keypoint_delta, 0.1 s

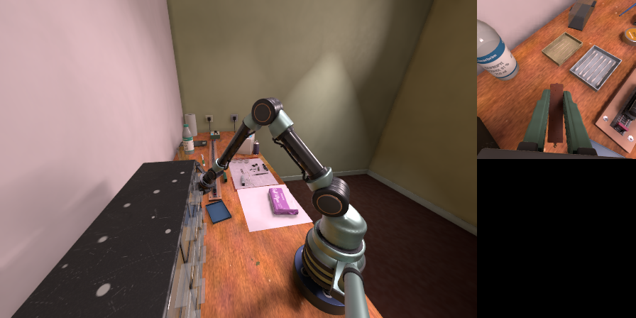R -217 466 609, -57 73 38, 66 13 74, 19. Camera 540, 0 42 91, 100 0 0

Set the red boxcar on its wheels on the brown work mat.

R505496503512502516488498488
